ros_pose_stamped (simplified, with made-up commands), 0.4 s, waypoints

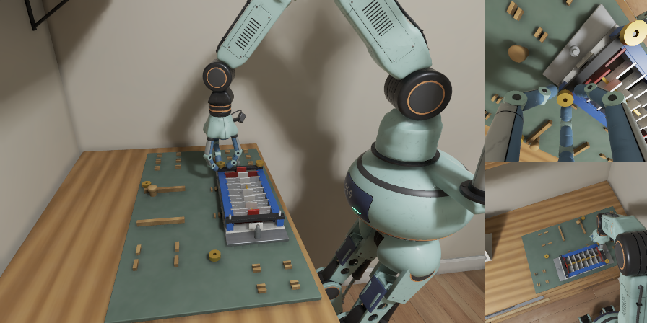R 457 -109 926, 0 1 -100, -21 98 1, 30, tips 0 -23 147, 20 11 147, -20 11 147. Base. Camera 524 690 1353, -14 -87 -47, -99 15 2
pose: {position: {x: 0.4568, y: -0.1085, z: 0.9261}, orientation: {x: 0.103, y: -0.995, z: -0.003, w: 0.001}}
gripper: {position: 0.0297}
thumb: {thumb_x: 0.0000, thumb_y: -0.0233, thumb_z: 0.1465}
index: {index_x: 0.0197, index_y: 0.0110, index_z: 0.1467}
middle: {middle_x: -0.0197, middle_y: 0.0114, middle_z: 0.1471}
base: {forward: 0.0000, left: 0.0000, turn_left: 0.000}

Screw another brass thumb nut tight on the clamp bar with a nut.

pose: {position: {x: 0.4567, y: -0.1086, z: 0.9261}, orientation: {x: 0.512, y: -0.859, z: -0.002, w: 0.002}}
gripper: {position: 0.0176}
thumb: {thumb_x: 0.0000, thumb_y: -0.0172, thumb_z: 0.1465}
index: {index_x: 0.0147, index_y: 0.0090, index_z: 0.1467}
middle: {middle_x: -0.0139, middle_y: 0.0079, middle_z: 0.1461}
